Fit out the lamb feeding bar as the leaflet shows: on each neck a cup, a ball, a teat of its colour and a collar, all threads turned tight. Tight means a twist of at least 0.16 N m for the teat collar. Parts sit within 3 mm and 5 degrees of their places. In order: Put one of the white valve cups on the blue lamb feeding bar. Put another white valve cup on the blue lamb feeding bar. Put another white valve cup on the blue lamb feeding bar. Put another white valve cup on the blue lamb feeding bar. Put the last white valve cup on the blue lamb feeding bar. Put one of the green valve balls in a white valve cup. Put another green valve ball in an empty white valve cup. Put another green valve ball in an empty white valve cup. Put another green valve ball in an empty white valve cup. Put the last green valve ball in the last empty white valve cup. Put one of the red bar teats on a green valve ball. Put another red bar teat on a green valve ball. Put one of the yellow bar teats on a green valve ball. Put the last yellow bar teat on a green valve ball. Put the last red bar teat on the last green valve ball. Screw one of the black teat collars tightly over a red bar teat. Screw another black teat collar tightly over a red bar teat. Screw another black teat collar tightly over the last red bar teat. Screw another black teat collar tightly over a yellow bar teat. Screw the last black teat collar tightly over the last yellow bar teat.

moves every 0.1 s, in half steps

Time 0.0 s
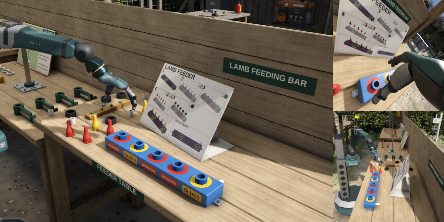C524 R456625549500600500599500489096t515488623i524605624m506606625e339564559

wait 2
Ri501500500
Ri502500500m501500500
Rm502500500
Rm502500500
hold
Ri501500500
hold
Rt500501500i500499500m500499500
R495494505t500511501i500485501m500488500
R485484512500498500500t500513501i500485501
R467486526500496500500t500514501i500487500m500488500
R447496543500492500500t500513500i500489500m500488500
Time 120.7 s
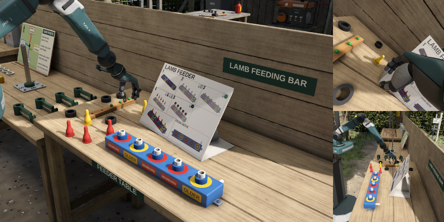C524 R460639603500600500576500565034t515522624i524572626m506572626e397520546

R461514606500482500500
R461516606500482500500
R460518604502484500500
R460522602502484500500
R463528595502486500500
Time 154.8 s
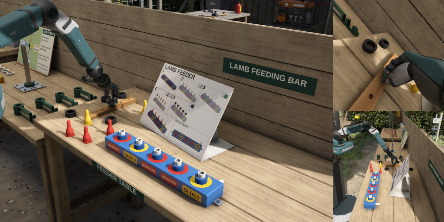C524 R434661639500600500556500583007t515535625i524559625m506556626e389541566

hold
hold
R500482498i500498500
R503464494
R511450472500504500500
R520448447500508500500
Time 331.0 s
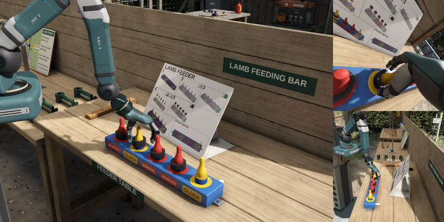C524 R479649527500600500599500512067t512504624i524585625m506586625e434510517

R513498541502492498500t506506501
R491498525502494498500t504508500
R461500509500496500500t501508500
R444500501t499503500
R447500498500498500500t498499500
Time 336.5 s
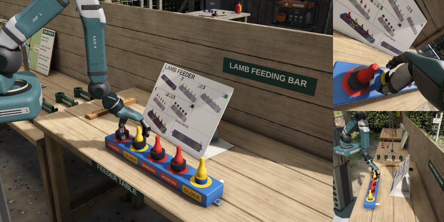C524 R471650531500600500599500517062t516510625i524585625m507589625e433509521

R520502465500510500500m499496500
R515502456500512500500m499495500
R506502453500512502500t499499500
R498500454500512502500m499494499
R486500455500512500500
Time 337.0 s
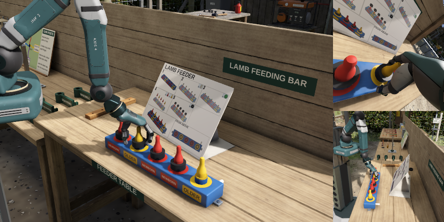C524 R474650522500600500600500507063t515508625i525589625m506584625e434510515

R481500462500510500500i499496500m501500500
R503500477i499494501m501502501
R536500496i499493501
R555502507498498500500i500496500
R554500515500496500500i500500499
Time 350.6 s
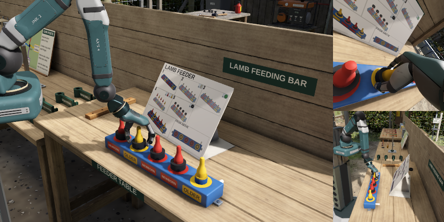C524 R476651525500600500599500511053t523512624i518582625m498578625e435511517

Rt491498500i509499500m508504500
Rt501500500i499500500m499499500
Rt498500500i500501500m502502500
Rt497500500i501501500m504503500
Rt495499500i503502500m504505500
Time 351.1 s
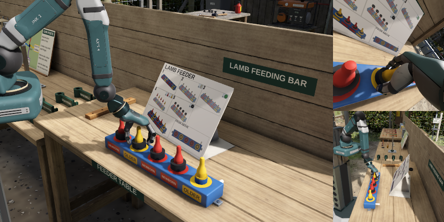C524 R476651525500600500599500511057t517511625i523583625m505582626e435511517

R500486500t497492500i502509500m503510500
R500464500t499492500
R497436510500498500500i500506500
R491414523500494500500
R484412546500488500500
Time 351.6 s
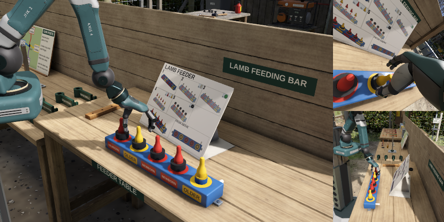C524 R475636528500600500599500514073t515503625i524591625m507591626e424501517

R476426569500480500500
R471450590500474500500
R466470603500472500500
R463488609500470502500
R464502613500470502500
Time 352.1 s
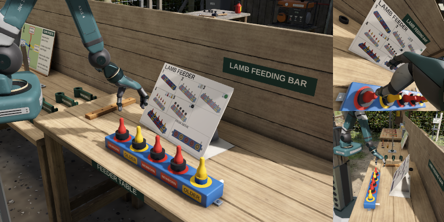C524 R467626552500600499592500538074t515503625i524591625m507591626e410492524

R466512615502470500500
R468516617502470500500
R472518616502472500500
R478520618502474500500
R486520619502476500500
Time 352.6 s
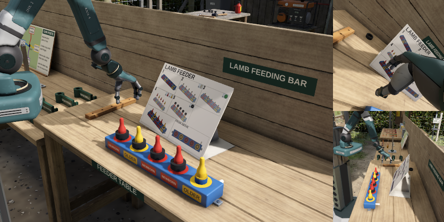C524 R461630578500600500581500559074t515503625i524591625m507591626e410497538

R495518620500478500500
R503518619500480500500
R512520617502484500500
R522520614502488500500
R530520611502490500500
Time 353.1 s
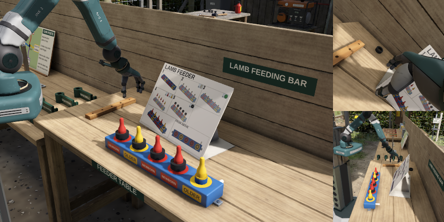C524 R463634608500600500570500571074t515503625i524591625m507591626e413506552

R538518608502490500500
R543518605502492500500
R549520603502494500500
R553522600502496500500
R554528598502496500500
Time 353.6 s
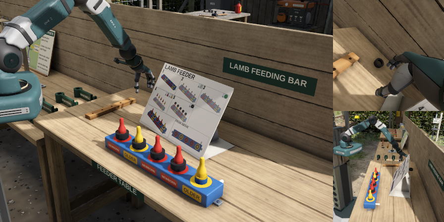C524 R476640639499600500565501576074t515503625i524591625m507591626e419523565

R554534596
R551542586502498498500
R546550577502498498500
R535556558502498498500
R523556539
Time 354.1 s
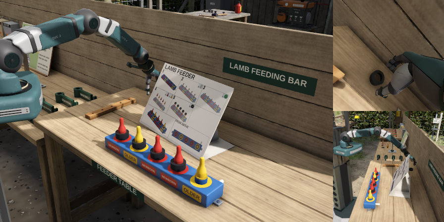C524 R487652659499600500563501578074t515503625i524591625m507591626e424550575

R513548521
R507536507
R504520501
hold
R500500500
R500500500500500500500
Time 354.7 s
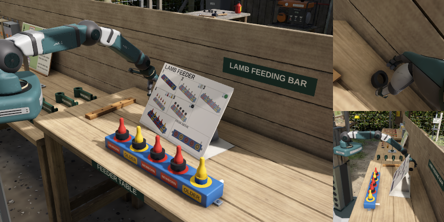C524 R488658661500600500563500578074t515503625i524591625m507591626e425561576

R500500500
hold
hold
R500516498t500504500i500494500m500495500
R498532498
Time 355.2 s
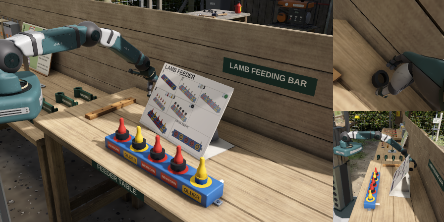C524 R488660660500600500563500578069t515504625i524588625m507589626e425562576

R500536500t500504500i500494500m500495500
R500526500t500504500i500495500m500495500
R500516498t500504500i500495500m500495500
Rt500504500i500495500m500495500
Rt500504500i500495500m500495500
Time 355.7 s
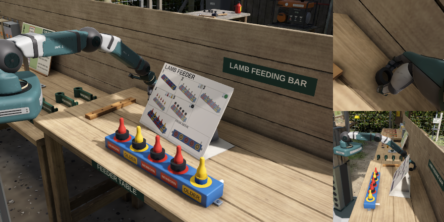C524 R488665661500600500563500578057t515509625i524581625m507582626e425567576

Rt500504500i500495500m500495500
Rt500504500i500495500m500494500
Rt500504500i500495500m500494500
Rt500499500i500501500m500494500
Rt500505500i500499500m500498499
Rt500511499i499497499m500497498
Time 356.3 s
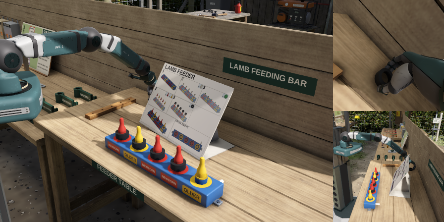C524 R488665661500600500563500578050t515511625i524576625m507575626e425567576

Rt501516498i499494499m500496498
Rm500494498
Rt501514498i500492499m500492498
hold
hold
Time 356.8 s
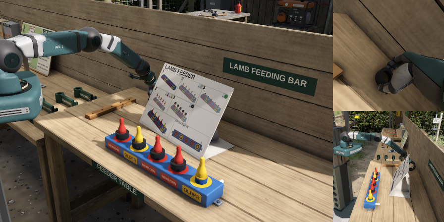C524 R488665661500600500563500578047t515514624i524575625m507576625e425567576

R500478500
R500454500
R500426498
R497408494
R497394488
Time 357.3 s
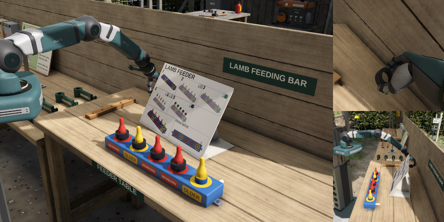C524 R488651660500600501563499578047t515513624i524575625m507576625e425554576

R494392483
R491394473500502500500
R487398461
R481406446498504500500
R476418432498504502500
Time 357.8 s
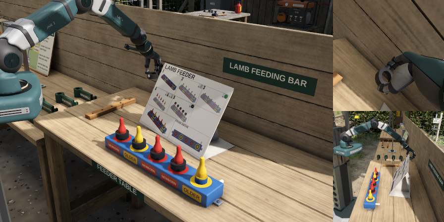C524 R485624651501600501564499577047t515513624i524575625m507576625e420527568

R472440417498506502500
R468460405498506500500
R469480397498508500500
R475492394498510500500
R487498391498512502500
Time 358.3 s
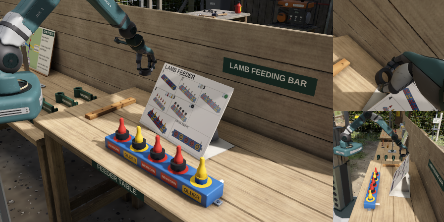C524 R477614627500600501569499572047t515513624i524575625m507576625e413506553

R498498389498514502500
R508498388500516500500
R514498387500518500500
R521498389498520500500
R526498388498520502500
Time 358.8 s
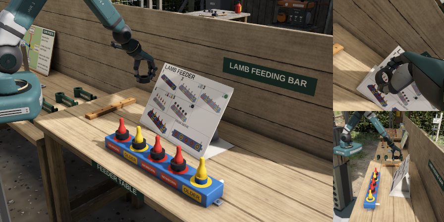C524 R479613598500600501580499561047t515513624i524575625m507576625e410497540

R531498389498522500500
R535498389500524500500
R537498391498524500500
R539498390498524500500
R541498392498524500500
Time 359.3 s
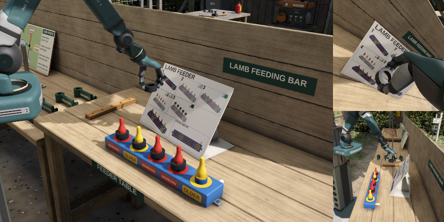C524 R487613570500600501591500543047t515513624i524575625m507576625e410494529

R541496392498524500500
R543496392500524500500
R545496392500524500500
R547498393500524500500
R547498393498524500500
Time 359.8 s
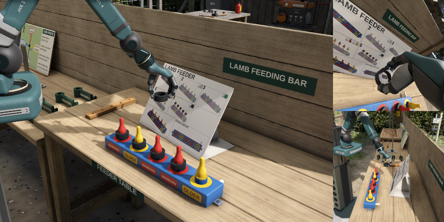C524 R498612543500600501598500521047t515513624i524575625m507576625e414494520

R545496392498522500500
R545496392500522498500
R545498394500522498500
R545498394500522500500
R545500394498520500500
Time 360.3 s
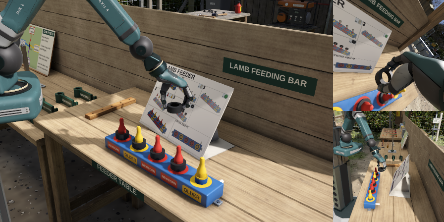C524 R510611516500600501600500500047t515513624i524575625m507576625e419497511

R545502394498520498500
R545508394500520498500
R544512396500518500500
R544520398498516500500
R542528400500516498500
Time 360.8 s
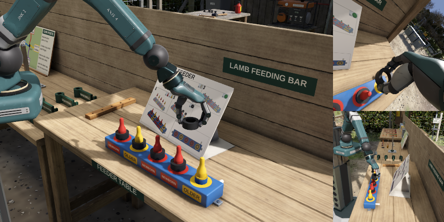C524 R521613491500600500599500485047t515513624i524575625m507576625e428504501

R537544409500514498500
R529560426500512500500
R518576451
R509582477
R503574492
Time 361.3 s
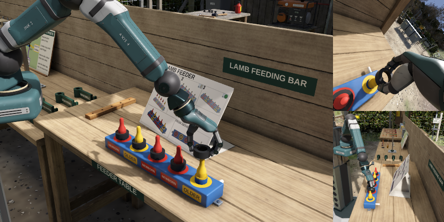C524 R530631473499600500597501475047t515514624i524575625m507576625e439517493

R500562498500500498500
R498544500
R498528500
R500512500
R500504500
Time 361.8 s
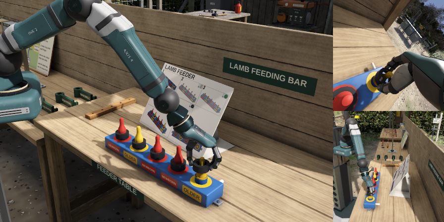C524 R530641472500600500597500474047t515514624i524575625m507576625e443524491

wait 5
R500500500
R502502500
R504504500
R502508500
R500510500
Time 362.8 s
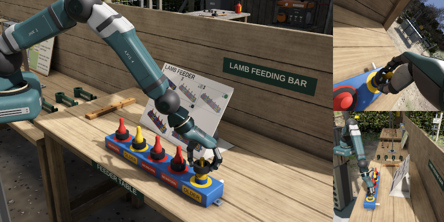C524 R530642472500600500597500474047t515514624i524575625m507576625e443525491

R500510500
R500508500
R500508500
R500510500
R500510500
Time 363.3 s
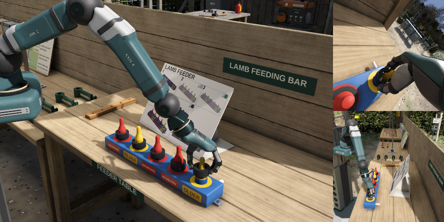C524 R530645472500600500597500474047t515513624i524575625m507576625e444527491

R500510500
R500510500
R500510500
R500508500
R500508500
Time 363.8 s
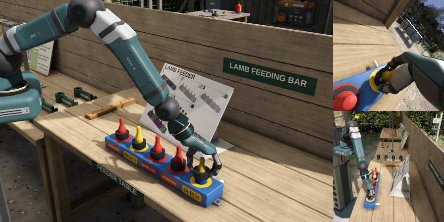C524 R530648472500600500597500474047t515514624i524575625m507576625e445528491

R500510500
R500510500
Rt502514498i498493499m499493499
hold
hold
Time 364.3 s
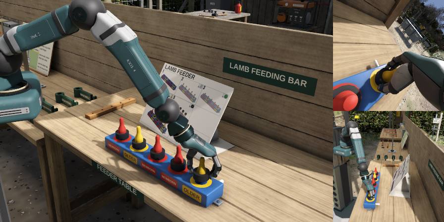C524 R530649472500600500597500474047t515513624i524575625m506576625e446530491

R498502500t501507500i500497500m500497500
R496502500t499500500i501500500m501500500
R494502501t500498500i501502500m501502500
R492502501t500496500i500504500m500504500
R486500498t500492500i500509500m500509499
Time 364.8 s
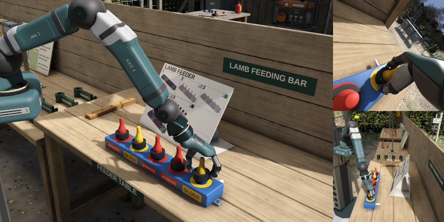C524 R529649472500600500597500474052t515512624i525579625m507579626e445529491

R479498493500502500500t500496500i499509500m500508499
R478498483500504500500i499507500m500506499
R478500472500506500500m500503500
R474500473500506500500i499498500m499500500
R473500477500506500500i499496500m500498500
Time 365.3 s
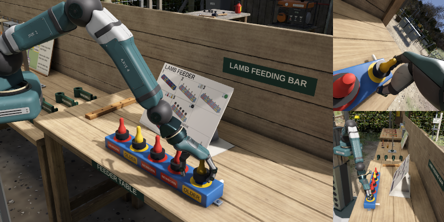C524 R524649468501600500596499471067t515507624i524592625m507588625e443527488

R502500482i499494500
R535500486i499494500
R555500491500498500500i500496500
R556500499i501499500
R530498516500496500500
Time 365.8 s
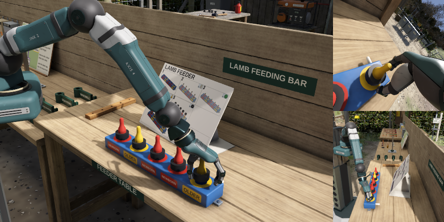C524 R532649465500600500595500470063t515507624i523585625m507586625e446532487

R502498534500494500500
R497498545500492500500t503502500
R508500545500492500500t504504500
R523500539500494498500t505505500
R526500531500494498500t504506501
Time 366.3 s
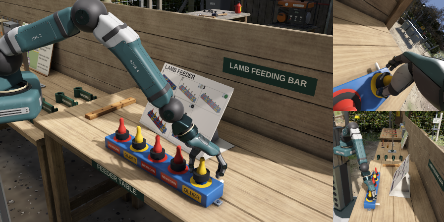C524 R534649475500600500597500476067t515503624i524585625m507586625e447532492

R499498524t503508501
R468498520500498500500t501508500
R454498516t499503500
R459500509t498499500
R481502490500504500500t498497500
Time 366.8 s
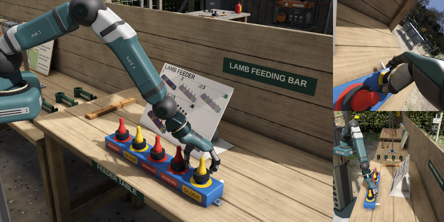C524 R528649480501600500598499478060t516511624i524585625m507587625e445527494

R497502472500506500500
R497502460500506502500m499496500
R491500459500508502500m498495500
R485500462500508500500m498494500
R479502464500508500500
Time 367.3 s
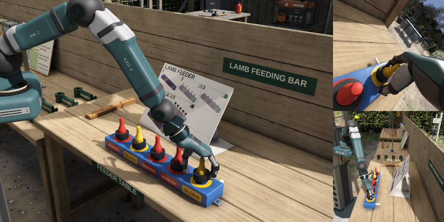C524 R527649471501600500596499473064t515509624i525589625m506586625e444527490

R472500469500506500500
R473500475500506502500i498494501m501501500
R500500482i499492501
R533502486500500500500i499492500
R555502491500498500500i500496500m500501500
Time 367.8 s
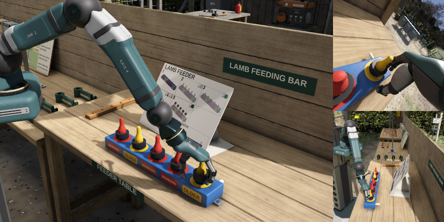C524 R524649466500600500595500469061t515509624i523585626m506585625e444528487

R556500499500496500500i500501500
R528498517500496500500i501503500
R500500532500494498500
R499498542500494498500
R510498545500492500500t504503500
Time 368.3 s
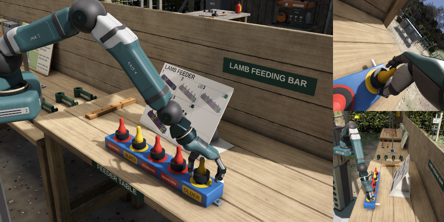C524 R532649470500600500596500474065t512505624i524585625m506585625e446531490

R523498539500492500500t505504500
R526500531t505506501
R499500524500496500500t503508501
R468498520500498500500t501508500
R454498516t499503500
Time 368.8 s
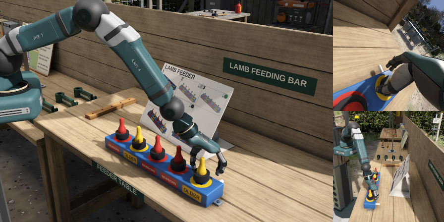C524 R532649478500600500598500478060t517510625i524585625m506585625e447530493

R459500507t498499500
R480502488500502500500t498497500
R497502472500506500500
R497502462500508500500
R491500459500508500500m499496500
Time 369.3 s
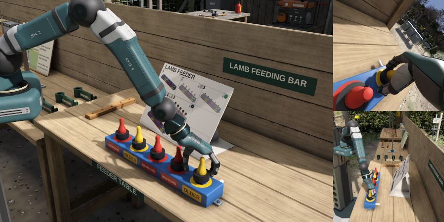C524 R528649475501600500597499475064t516508624i524585625m507589625e445528492

R485500462500508502500m499495500
R479500464500508502500i499498500m499495500
R472500469500506500500
R473500475500504500500i498494500m500501500
R500500482i499492500
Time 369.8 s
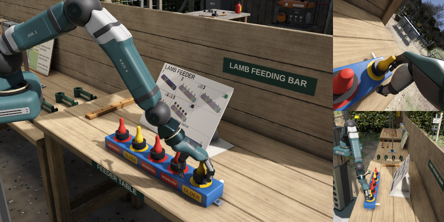C524 R523649467501600500595500470063t515508624i524590625m506584625e443526488

R529500486
R529502490500500500500
R514500496i500501500
Ri501502500
hold
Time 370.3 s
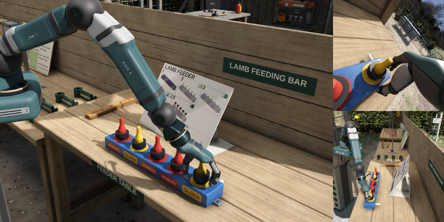C524 R527649465500600500595500470061t515508624i523584625m506585625e444529487

R504500500
R526502499i500501500
R543502503500498500500
R528502517500496500500
R502502534500494500500
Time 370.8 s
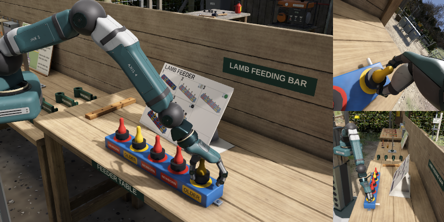C524 R533650466500600500596500471065t513506624i524585625m506585625e446533488

R497498543500492498500
R507498543500492498500t504504500
R523500539500494500500t505505500
R528500531500494500500
R501498526500496500500t503508500
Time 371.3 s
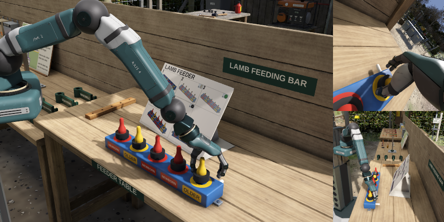C524 R535650476500600500597500478066t516504624i524585625m506585625e448533493

R468498520
R453498514t500503500
R459500507t498499500
R481502490500502500500t498498500
R497502472500506500500
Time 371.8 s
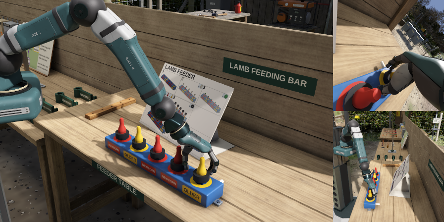C524 R528650479501600500597499478062t516510624i524585625m507589625e445528493

R497502462500506502500
R491502459500508502500m500496499
R485502462500508500500
R479500464500508500500m500495500
R472500469500506500500
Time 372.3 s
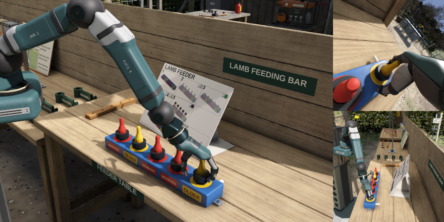C524 R526650470501600500596499472063t515509624i525590625m507585625e444528489

R471500475500506500500i499494501m500500501
R500500482i499493501m500502500
R535500486i499492501
R555502491500498502500i500496500
R556502499500496500500i500501499
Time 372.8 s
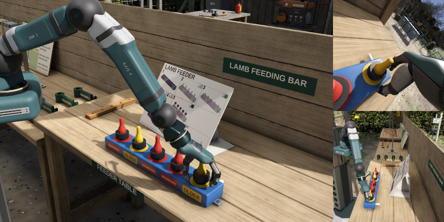C524 R529650465500600500595500470060t515509624i523583626m507585625e445531487

R530500516500496500500
R502498534500494498500i500502500
R497498543500492498500t503502501
R507498543500492500500t505503501
R523500539500494500500t505505501
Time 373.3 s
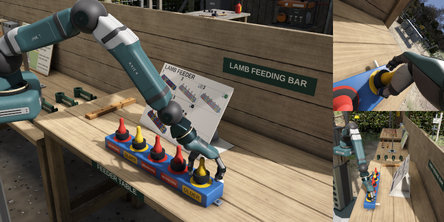C524 R532650473500600500597500475066t513504624i523585625m507586625e447532491

R526500531500494500500t505506501
R499500526t503508501
R468500520t501508500
R453498514t499503500
R459498507t498499499
